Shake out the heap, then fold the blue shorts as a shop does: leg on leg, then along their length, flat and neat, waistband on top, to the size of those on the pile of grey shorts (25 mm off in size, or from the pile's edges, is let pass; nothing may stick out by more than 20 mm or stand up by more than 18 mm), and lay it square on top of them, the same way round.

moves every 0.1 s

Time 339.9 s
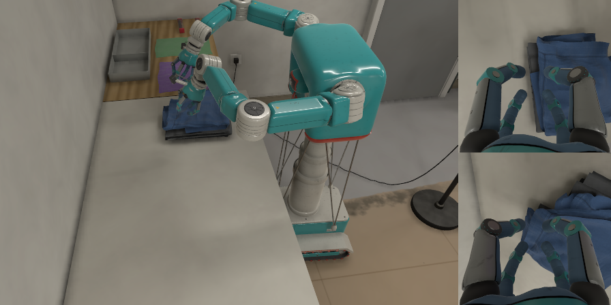C543 R453697571455587482584535458036t500474623i524500623m500524623r477500623e518648642 L462694515454588509438460568037t500525623i526500623m500475623r475500623e522654446

R490506487500506499500i503500501 L479505513493508502500
R491508488 L480506512493507502500
R492511488 L481507512494506502500
R492513488500500500500 L482509511
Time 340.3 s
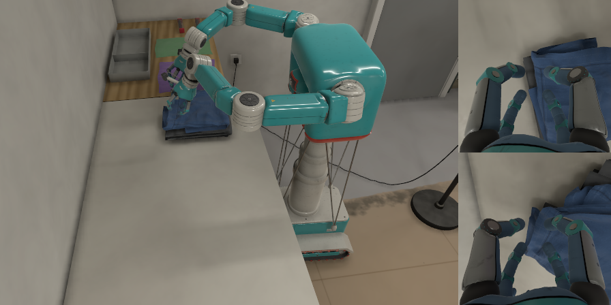C543 R448702566455588484582534454039t500474623i526500623m500525623r475500623e514651634 L453697521453588506446466577038t500526623i526500623m500474623r475500623e519655457

R492513489 L483512511499501501500
R493513490 L483515510
R494513490 L484516510
R495513491 L485516510
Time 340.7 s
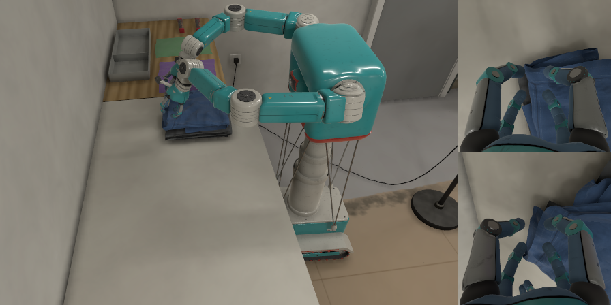C543 R445708561455588484582534454039t500474623i526500623m500525623r475500623e512655629 L445705525453588505446466577038t500526623i526500623m500474623r475500623e518658466

R495513492 L486516509
R496513494 L489516508
R498512496 L491516506
R500513498 L494517504
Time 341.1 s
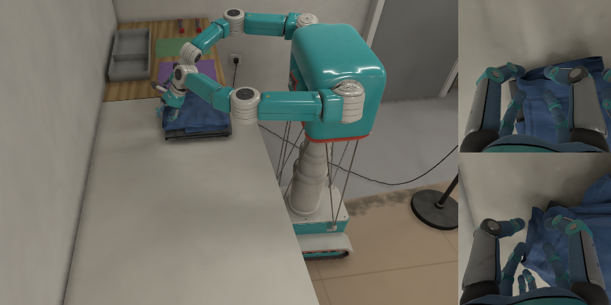C543 R443714559455588484582534454039t500474623i526500623m500525623r475500623e511658625 L440712528453588505446466577038t500526623i526500623m500474623r475500623e518662475

R501514500 L498517502
R501514500e499505497 L500518501
R501511500 L500516500
R501506500 L501510500
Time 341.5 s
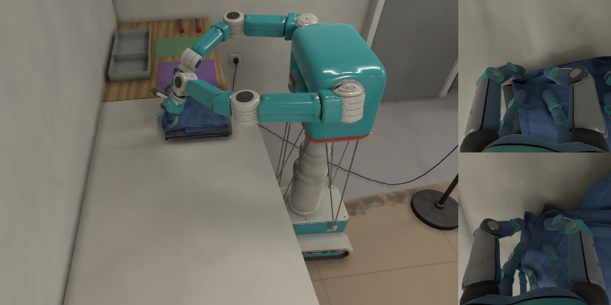C543 R443720559455588484582534454039t500474623i526500623m500525623r475500623e511661624 L440720528453588505446466577038t500526623i526500623m500474623r475500623e519666477

hold
hold
hold
R499498499 L501498499
R498498498 L502498498
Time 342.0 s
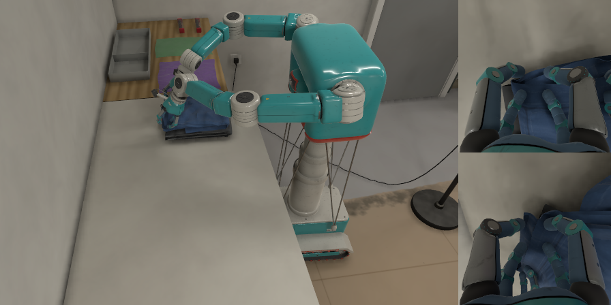C543 R443721559455588484582534454039t500474623i526500623m500525623r475500623e511661624 L440720528452588505446466577038t500526623i526500623m500474623r475500623e519667477

R497498497 L502498497
R496498497 L502499497
R495499496 L503499496
R494499495 L503499495
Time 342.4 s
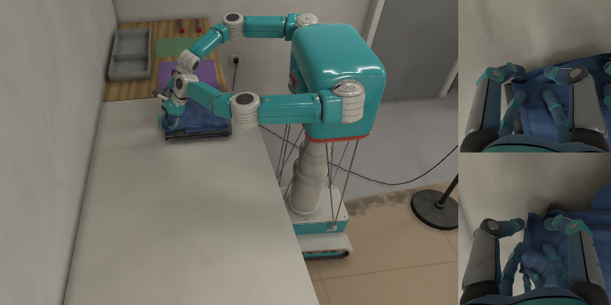C543 R441721557455588484582534454039t500474623i526500623m500526623r475500623e511662621 L441720527452588505446466577038t500526623i526500623m500474623r475500623e519667475

R494498495 L503498495
R494498495 L503498496
R495499495 L503499496
R496499496 L502499496r499500500
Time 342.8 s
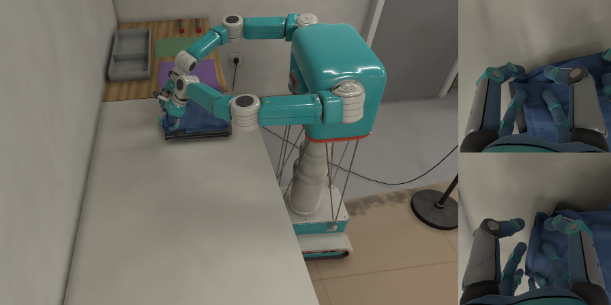C543 R438721555455588484582534454039t500474623i526500623m500526623r475500623e510662617 L442720525452588505446466577038t500526623i526500623m500474623r475500623e519667472

R498499498
R500497500 L501497500
R501493501 L501493500
R501487501 L502486500
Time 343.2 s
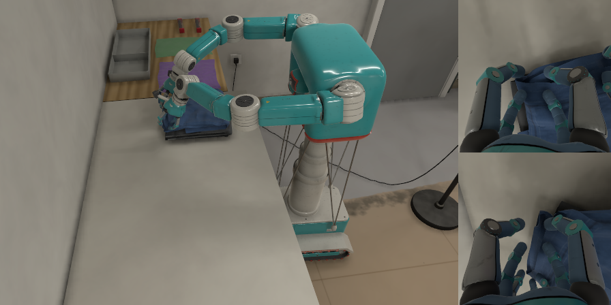C543 R438719555455588484582534454039t500474623i526500623m500526623r475500623e510662617 L442719525452588505446466577038t500526623i526500623m500474623r474500623e519666471

R502479502 L503479499
R504473503 L504473497
R507469506 L507470497
R509469508 L509469496
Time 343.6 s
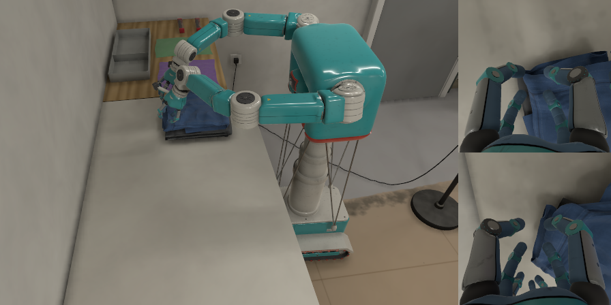C543 R439708557455588484582534454039t500474623i526500623m500526623r475500623e510656620 L444708523452588505446466577038t500526623i526500623m500474623r474500623e518661468

R510471510 L510470496
R510475510 L510475496
R507485506 L506485498
R503494502 L503494500
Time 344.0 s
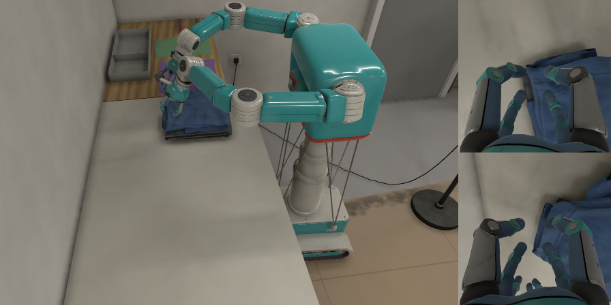C543 R442700560455588484582534454039t500474623i526500623m500526623r475500623e512651625 L447700522452588505446466577038t500526623i526500623m500474623r474500623e518656464

hold
hold
R505497503500499500500t500496500i504500500m500505500r495500500 L505497498502498499500t500505500i504500500m500496500r496500500
R508496506501497500500t500488500i513500500m500513500r487500500 L509495496504496499500t500513500i513500500m500487500r487500500
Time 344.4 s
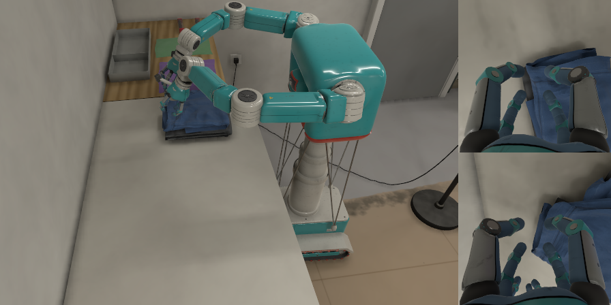C543 R443700561455588484583534455043t500472623i527500623m500528623r473500623e512651626 L448699522453588506445465576042t500528623i528500623m500473623r472500623e518656463

R510495507502496500500t500480500i521500500m500521500r479500500 L511494495505495498500t500521500i520500500m500479500r480500500
R510495507502495501500t500475500i526500500m500526500r474500500 L512494495505495498500t500525500i526500500m500474500r474500500
R510494508501495501500t500473500i528500500m500528500r472500500 L513494495505495498500t500526500i528500500m500472500r472500500
R511495508501495500500t500472500i529500500m500529500r471500500 L513493495505494498500t500528500i529500500m500471500r471500500
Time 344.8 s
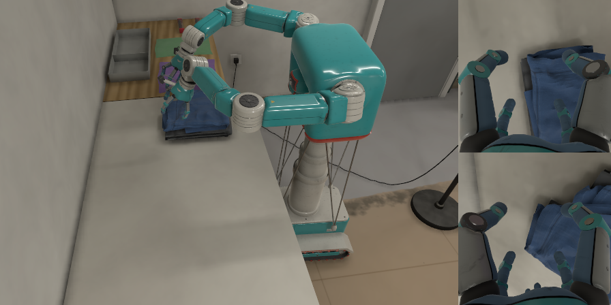C543 R447698564455588483585536462102t500442624i557500624m500557624r444500624e514650631 L453697519455589509438461568101t500558624i557500624m500443624r443500624e519656457

R511494508502494500500t500481500i521500499 L514493495505494497500t500519500i521500499
R511494509502494500500t500491499 L514493494506494497500m500489499r489500499
R512494509502494501500t500497499i503500499 L514494494506494497500t500503499i503500499m500497499
R512494509502495501500 L514493494506494497500
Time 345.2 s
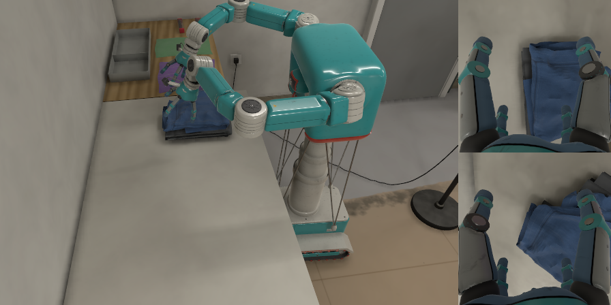C543 R452696568456588481588538471126t500428623i572500623m500573623r428500623e516648637 L458695517458590513430459559126t500573623i572500623m500428623r428500623e520656451

R512494509502494500500t500499500 L515492494506494498500
R513494509502494500500 L515493493506494498500
R513494510502494500500 L515494493506494497500
R512494510502494500500 L515493494506493497500t500499500
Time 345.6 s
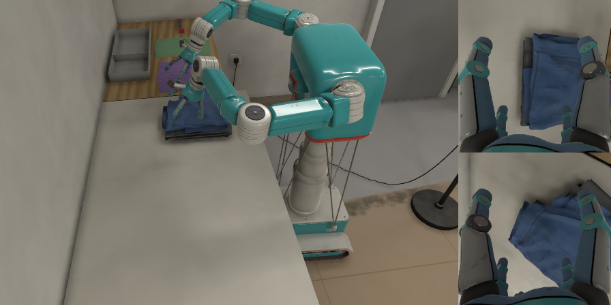C543 R457694572458588480590538480126t500427623i573500623m500573623r428500623e519647643 L464693514459590517424456548126t500573623i572500623m500428623r428500623e522656445

R512494509502494500500 L515492494506493497500
R512495509502494501500 L515493494506494497500
R512495509502494501500 L515493494506494497500
R512494509501495500500 L514493494506494498500
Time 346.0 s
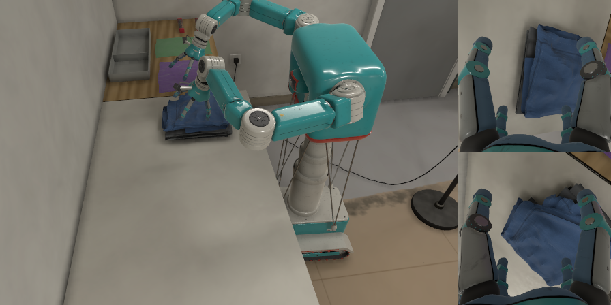C543 R462693576458589479591540489126t500427623i573500623m500573623r428500623e522645648 L471690512461589522418455536126t500572623i572500623m500427623r428500623e525656439

R511494509501495500500 L513493494506494498500
R511495508502495500500 L513494494506495497500
R510495508502495500500 L513494495505495498500
R510494507502495501500 L512494495505495498500
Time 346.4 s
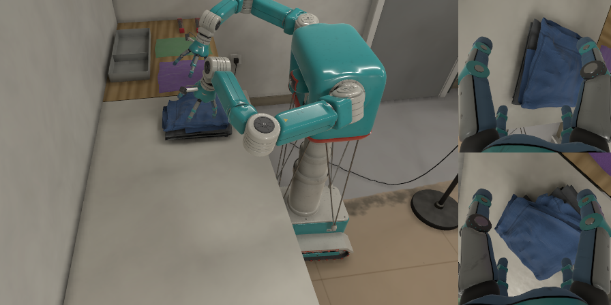C543 R466691579460589478591540496126t500427623i573500623m500573623r428500623e525644652 L476688509462589526414455526126t500572623i572500623m500427623r428500623e527657433

R510495507501495501500e507495508 L512494496505495498500
R509495506501496500500e506494506 L511495496504496498500
R506497504 L506496497502497499500
L502498499
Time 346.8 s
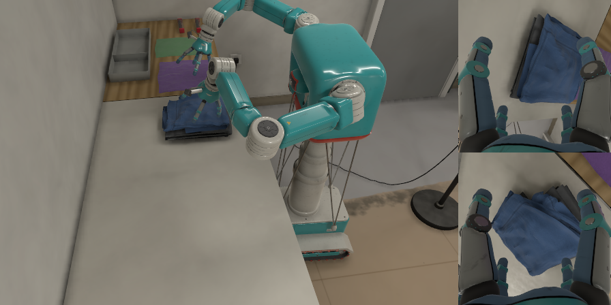C543 R469690581461589477591541501126t500427623i573500623m500573623r428500623e527642655 L479687508462588528412456519126t500572623i572500623m500427623r428500623e529657430

hold
hold
R503496504500499501500 L508497494
R506495508499498501500 L515496489501500500500
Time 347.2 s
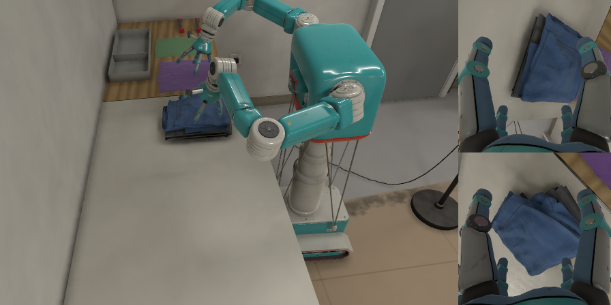C543 R469689582460589477591541502126t500427623i573500623m500573623r428500623e528642656 L481687507462588528412456519126t500572623i572500623m500427623r428500623e530657429

R508495511498497502500 L519495485
R508495512498497502500 L521496484501500499500
R508495513498497501500 L521495484502500499500
R508494512498497501500 L522495483
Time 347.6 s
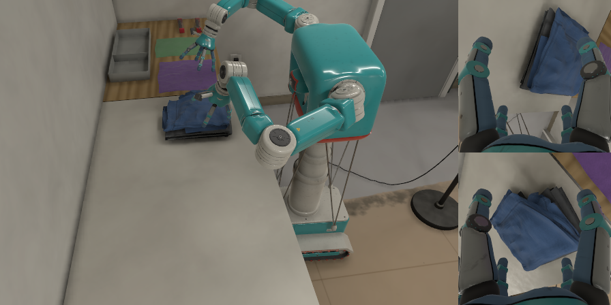C543 R473688587460587472590543505126t500427623i573500623m500573623r428500623e533642662 L489685500463588531412456518126t500572623i572500623m500427623r428500623e536657421

R509494513498497502500 L523495482501500500500
R509494514498497502500 L524496482501500500500
R510494514497497502500 L524495481502500500500
R509494514497497502500 L524495481502500499500
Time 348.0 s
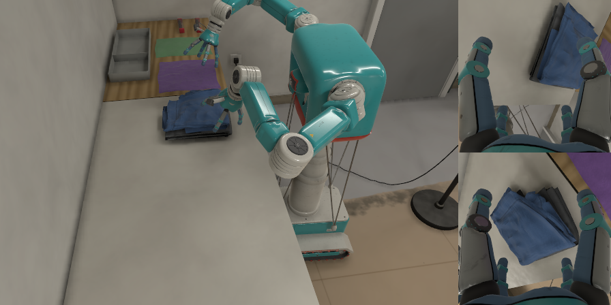C543 R476686593458585467588546507126t500427623i573500623m500573623r428500623e540641668 L499684492463587532412456516126t500572623i572500623m500427623r428500623e545656411

R509494514498497502500 L524495481
R509494514498497502500 L523495482501500500500
R509494513498497502500 L523495482501500500500
R509494513498497501500 L523495482502500499500
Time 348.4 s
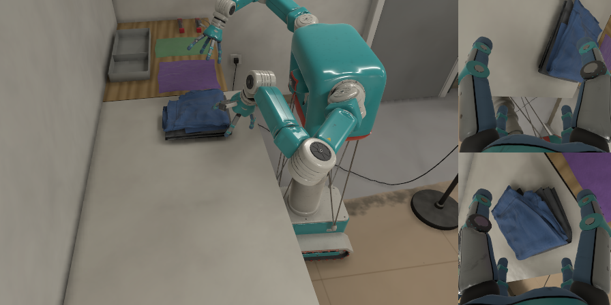C543 R480683599457583463587549510126t500427623i573500623m500573623r428500623e548641673 L509682484463586534412456516126t500572623i572500623m500427623r428500623e556653403

R508494512498497501500 L521496483
R508495512498498502500 L520496484
R507495511498498502500 L519496486501500500500
R507495510498498501500 L517496488
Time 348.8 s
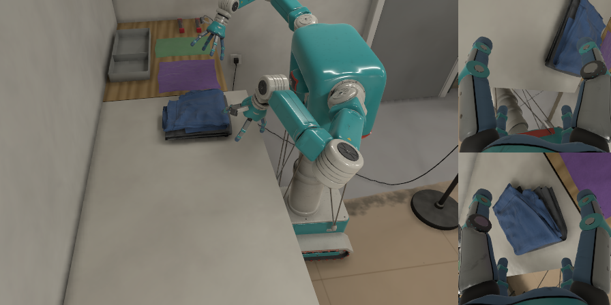C543 R483682604457580459585551511126t500427623i573500623m500573623r428500623e556640677 L517681477463586535411456515126t500572623i572500623m500427623r428500623e570649397

R504497506 L510497492
R501499502500499500500
R500499500
hold
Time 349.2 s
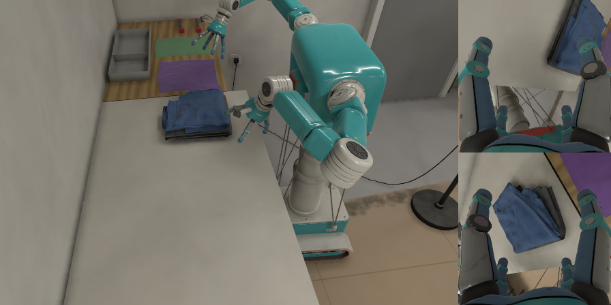C543 R483682605457580458585551512126t500427623i573500623m500573623r428500623e558639678 L519681476463586536411456515126t500572623i572500623m500427623r428500623e574647396

hold
hold
hold
hold
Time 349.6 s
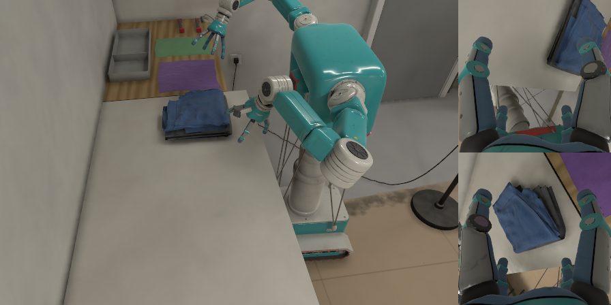C543 R483681605457580458585551512126t500427623i573500623m500573623r428500623e558639678 L519681476463586535411456515126t500572623i572500623m500427623r428500623e574647396

hold
hold
hold
hold
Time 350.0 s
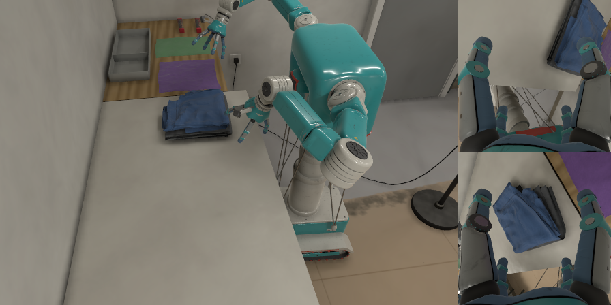C543 R483681605457580458585551512126t500427623i573500623m500573623r428500623e558639678 L519681476463586535411456515126t500572623i572500623m500427623r428500623e574647396

done
